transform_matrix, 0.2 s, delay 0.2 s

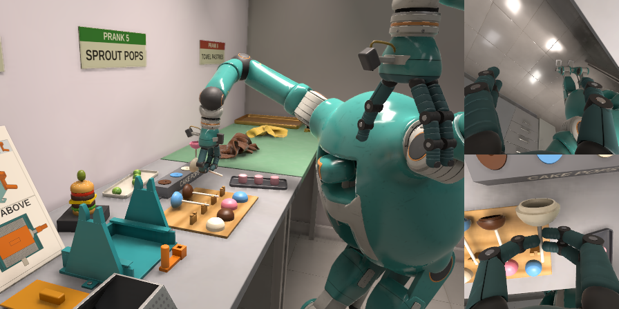R 424 -281 922, 3 -8 -100, -67 -74 4, 1, tips 0 -11 129, 12 8 130, -12 7 130. L 345 398 1166, 0 0 -100, 0 -100 0, 126, tips 0 75 145, 12 -74 147, -12 -74 147. Base. Camera 758 812 1283, -35 -90 -26, -94 35 3
right matrix: 0.739 -0.673 0.030 0.424 -0.669 -0.739 -0.078 -0.281 0.075 0.037 -0.997 0.922; gripper: 0.001; thumb: 0.000 -0.011 0.129; index: 0.012 0.008 0.130; middle: -0.012 0.007 0.130
left matrix: 1.000 0.000 0.001 0.345 0.000 -1.000 0.000 0.398 0.001 0.000 -1.000 1.166; gripper: 0.126; thumb: 0.000 0.075 0.145; index: 0.012 -0.074 0.147; middle: -0.012 -0.074 0.147
base: 0.000 0.000 0.000

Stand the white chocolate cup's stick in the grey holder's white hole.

right matrix: 0.654 -0.726 0.213 0.430 -0.655 -0.685 -0.319 -0.316 0.377 0.069 -0.924 0.937; gripper: 0.000; thumb: 0.000 -0.008 0.127; index: 0.012 0.004 0.128; middle: -0.012 0.005 0.129
left matrix: 1.000 0.000 0.000 0.345 0.000 -1.000 0.000 0.398 0.000 0.000 -1.000 1.166
